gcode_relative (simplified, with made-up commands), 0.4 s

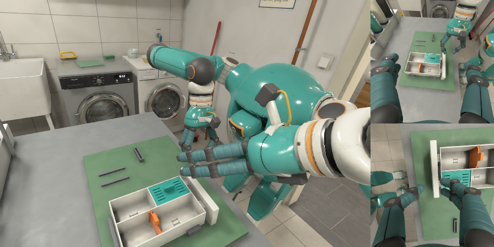R 405 81 169, 6 25 -97, 100 -2 6, 32, tips 0 -25 146, 12 24 147, -12 24 147. L 482 241 324, 8 -80 -59, -100 -6 -4, 126, tips 0 75 145, 12 -74 147, -12 -74 147. Base. Camera 686 441 537, -46 -73 -50, -87 49 7

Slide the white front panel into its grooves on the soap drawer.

M2
